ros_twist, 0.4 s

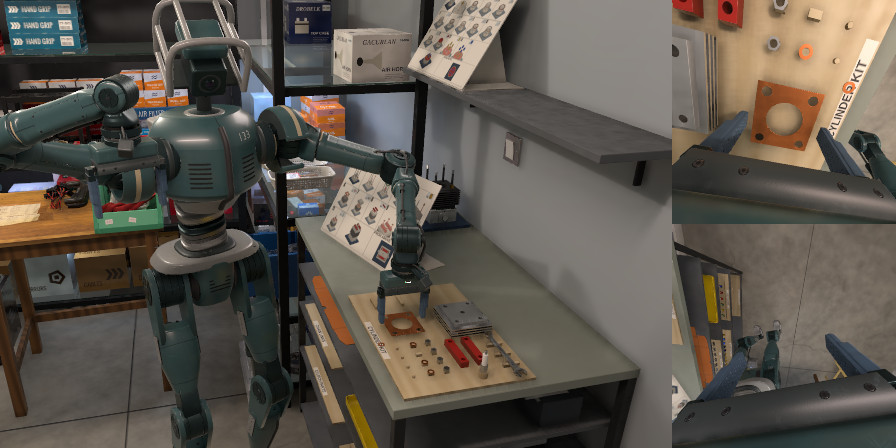R 360 -298 418, 0 0 -100, 0 -100 0, 110. L 491 287 40, -1 1 -100, -36 -93 -1, 96. Base. Camera 1453 -595 842, -75 53 -40, 57 82 1

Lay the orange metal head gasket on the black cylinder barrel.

right_twist: {linear: {x: 0.000, y: 0.000, z: 0.000}, angular: {x: 0.00, y: 0.00, z: 0.00}}
right_gripper: {position: 0.110}
left_twist: {linear: {x: 0.000, y: -0.002, z: -0.006}, angular: {x: 0.00, y: 0.00, z: 0.00}}
left_gripper: {position: 0.096}
cmd_vel: {linear: {x: 0.000, y: 0.000}, angular: {z: 0.000}}
